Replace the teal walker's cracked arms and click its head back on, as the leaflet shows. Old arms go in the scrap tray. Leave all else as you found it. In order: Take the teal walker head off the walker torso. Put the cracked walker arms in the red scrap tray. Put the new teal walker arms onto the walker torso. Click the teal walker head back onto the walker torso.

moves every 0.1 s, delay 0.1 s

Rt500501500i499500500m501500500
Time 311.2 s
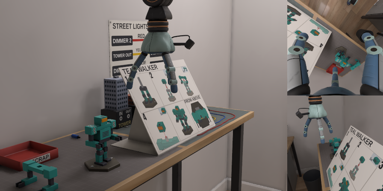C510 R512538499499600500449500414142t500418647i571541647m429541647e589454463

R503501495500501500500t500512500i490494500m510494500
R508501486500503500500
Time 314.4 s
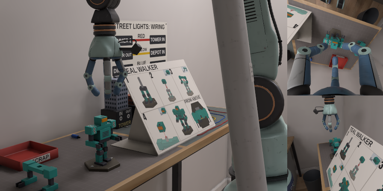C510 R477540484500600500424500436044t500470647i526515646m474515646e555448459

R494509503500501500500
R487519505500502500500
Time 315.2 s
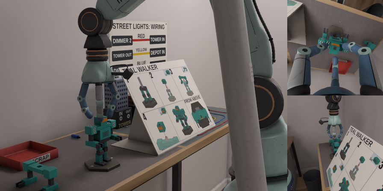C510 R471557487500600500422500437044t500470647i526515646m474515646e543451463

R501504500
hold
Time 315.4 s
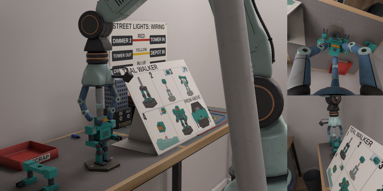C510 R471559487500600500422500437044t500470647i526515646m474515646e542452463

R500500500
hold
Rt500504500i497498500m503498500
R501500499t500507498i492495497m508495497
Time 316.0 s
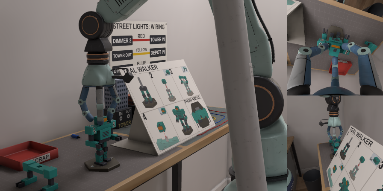C510 R471559487500600500422500437038t500473646i523513646m477513646e542452463

R501501500t500504499i496497499m504498499
Rt500514494i484491492m516491492
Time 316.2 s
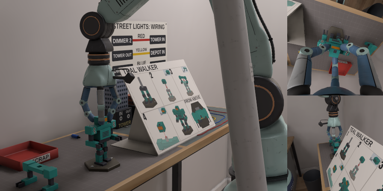C510 R472559486500600500422500437034t500475647i521512646m479512646e542451463

Rt500505500i496498500m499500500
Rt500503499i495497498m506497498
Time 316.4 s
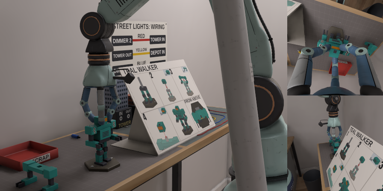C510 R472559486500600500422500437027t500479645i519510645m481511645e542452463

Rt500513494i482490491m519490491
Rt500523487i470483479m531482479
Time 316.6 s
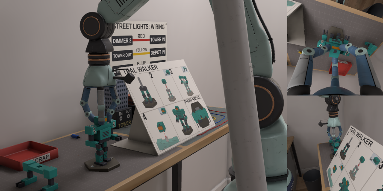C510 R472559486500600500422500437028t500479646i519511646m480511646e542451463

Rt500525486i468482477m532482477
hold
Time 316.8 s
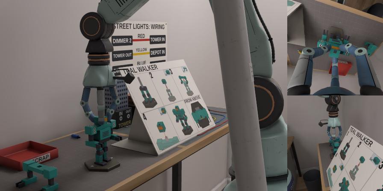C510 R472559487500600500422500437024t500481645i518510645m482510645e542452463

Rm531484478
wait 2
R500498499
R500497499
R500495500
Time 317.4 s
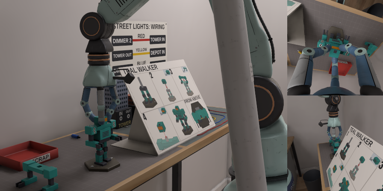C510 R472559486500600500422500437024t500481645i518510645m482510645e542451463

R500495500
R500494500
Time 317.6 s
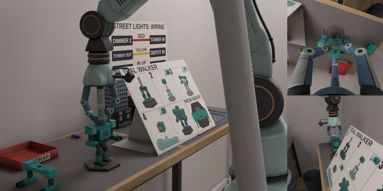C510 R472558486500600500422500437024t500481645i518510645m482510645e543451463

R500494500
R500492500
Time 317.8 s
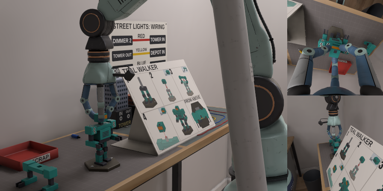C510 R472557486500600500422500437024t500481645i518510645m482510645e544451463

R500490500i469482477m532485479
R500492500
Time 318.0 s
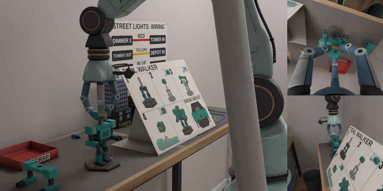C510 R472555486500600500422500437024t500481645i518510645m482510645e545451462

R500495500
R500497500
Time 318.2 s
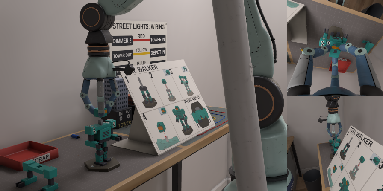C510 R472553486500600500422500437024t500481645i518510645m482510645e545451462

hold
hold
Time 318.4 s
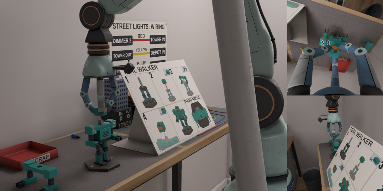C510 R472553486500600500422500437024t500481645i518510645m482510645e545451462

hold
R499496490t500518490i474485483m526489484
R498493479t500515493i478488487m522491488
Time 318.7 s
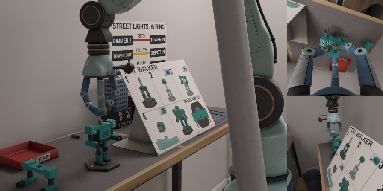C510 R472553486500600500422500437024t500481645i518510645m482510645e545451462

R497494465500500499500t500512494i481490489m519493490
R496499455499500499500t500510495i483491491m517494492
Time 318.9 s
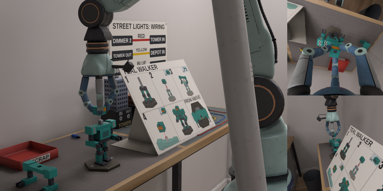C510 R472551482500600500422500437025t500481645i519510645m482511645e547450461

R495506452t500509496i484492492m515495493
R496514455498500499500t500508497i485493493m513495494
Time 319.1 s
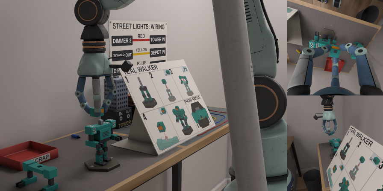C510 R471551472500600500422500437025t500480645i519510646m483511645e547450460

R497527465t500507497m512495495
R498540477i486494493m511496495
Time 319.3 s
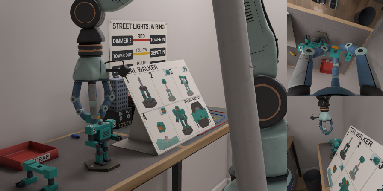C510 R470553462501600499422500437026t500480645i519510646m483511645e546450460

R499548489i486494494
R500550497t500507497i487495494m511496495
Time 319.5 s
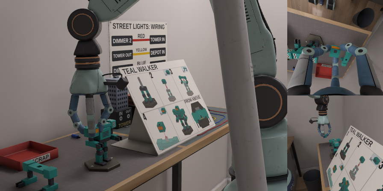C510 R470562457502600499422500437026t500480645i519510646m482511645e541451459

R501548500
R501545500t500506497
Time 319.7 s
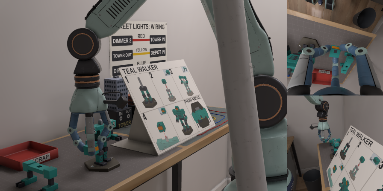C510 R469575456502600498422500437026t500480645i519511646m482511645e531455460

R501534500t500506498m511496496
R500523500
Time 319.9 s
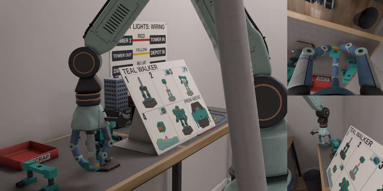C510 R470583456502600498422500437026t500480645i519511646m482511645e527457460

R501513500
R500506500t500504498i490496496m508497497
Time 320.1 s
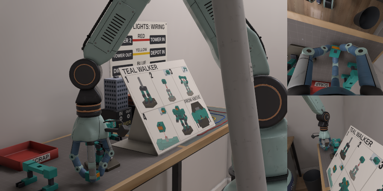C510 R470588456502600498422500437026t500480645i519511646m482512646e523459460

R500502500t500501499i497498499m503499499
R500501500t500499500i501500500m499501500
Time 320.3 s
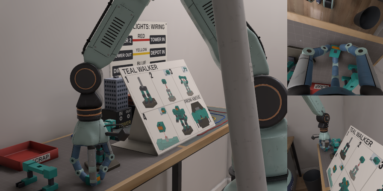C510 R470590456501600498422500437026t500480646i519511646m482512646e522459460

Rt500497500i503502500m497502500
Rt500497500
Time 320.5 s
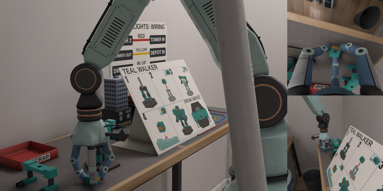C510 R470590456501600498422500437029t500479646i521511646m481512646e522459460

hold
Rt500498500m498501500
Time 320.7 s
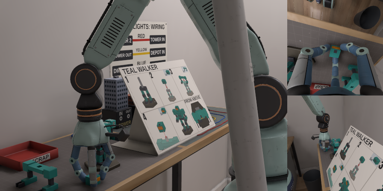C510 R470590456501600498422500437033t500476646i522512646m479513646e522459460

Rt500497501i501501501
Rm498500501
hold
Rt500499500
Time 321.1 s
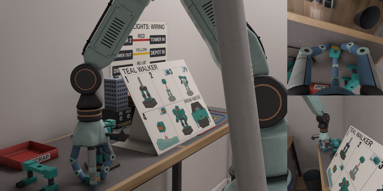C510 R470590456501600498422500437038t500473646i523513647m477513647e522459460

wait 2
R500489500500501500500t500492500i506504500m494504500
R500477500500502500500
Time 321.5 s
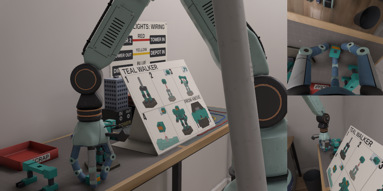C510 R470590456501600498422500438038t500473646i523513647m476514647e524459460

R500464500501504500500t500494500
R500455500501505500500
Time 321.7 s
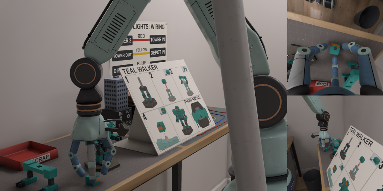C510 R470585456501600498421500439048t500467646i527516647m473516647e526457460

R500451500500505500500
R500450502500506500500i501500500
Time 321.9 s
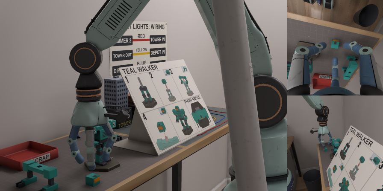C510 R470575456501600499419500442052t500465646i529517647m471517647e533454459

R501453509501507500500
R502458519501507500500
